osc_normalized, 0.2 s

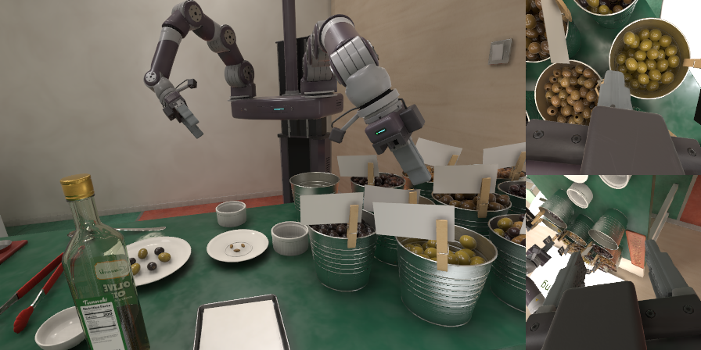R 456 -45 270, -3 73 -68, -61 -55 -57, 72. L 517 608 213, -16 48 -86, 99 3 -17, 0. Camera 1052 690 376, -75 -60 -29, -61 79 -7

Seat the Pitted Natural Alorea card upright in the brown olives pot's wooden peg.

[0.000, 0.000, 0.000, 0.000, 0.000, 0.000, -0.54, -0.003, -0.022, 0.016, 0.007, -0.014, 0.001, 1.00]
